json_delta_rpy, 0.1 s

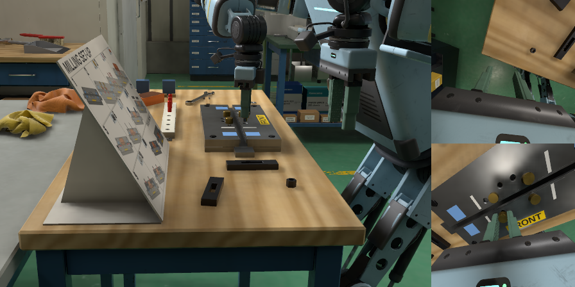R 338 -62 63, 0 -1 -100, -39 -92 1, 18. L 301 404 163, 0 0 -100, 0 -100 0, 44. Base. Camera 688 1178 375, -20 -93 -30, -98 21 2

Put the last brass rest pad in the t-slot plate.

{"right": {"position": {"x": -0.1, "y": -0.1, "z": -1.9}, "rotation": {"roll": 0.5, "pitch": -0.1, "yaw": -0.5}, "grip": 0.00}}
